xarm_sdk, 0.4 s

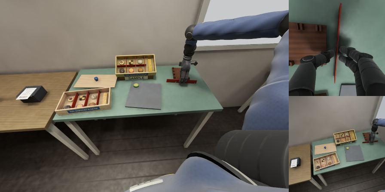R 693 -643 38, -6 3 -100, -88 48 7, 12, tips 0 -18 176, 15 17 178, -15 17 178. Base. Camera 129 -42 631, 63 -29 -72, -42 -91 0
arm.set_servo_cartesian([693.2, -642.7, 37.7, 176.0, -0.3, -118.5])
arm.set_gripper_position(69)
arm.move_thumb(0.0, -17.9, 176.1)
arm.move_index(15.2, 17.2, 177.6)
arm.move_middle(-15.2, 16.5, 177.9)
base.move(0.0, 0.0, 0.0)

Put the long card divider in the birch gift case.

arm.set_servo_cartesian([693.2, -642.8, 37.6, 175.9, -0.3, -118.5])
arm.set_gripper_position(17)
arm.move_thumb(0.0, -12.7, 176.1)
arm.move_index(15.2, 12.0, 177.7)
arm.move_middle(-15.2, 10.1, 178.0)
